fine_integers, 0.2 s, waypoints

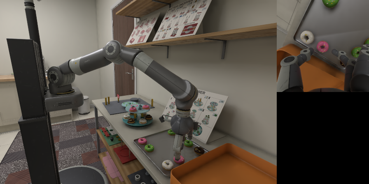R 498 -568 825, -1 1 -100, 83 56 0, 58, tips 0 -41 176, 30 122 159, 0 39 178, -30 122 159. Base. Camera 52 -991 1246, 46 85 -24, 88 -48 0
49826,-56838,82514,-14668,-27677,-26,5767,0,-4148,17591,3034,12240,15909,0,3949,17792,-3034,12205,15940,0,0,0

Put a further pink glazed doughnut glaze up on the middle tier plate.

49875,-56774,82598,-14723,-27752,-19,5815,0,-4188,17596,3034,12517,15644,0,3968,17790,-3034,12461,15696,-1,1,1
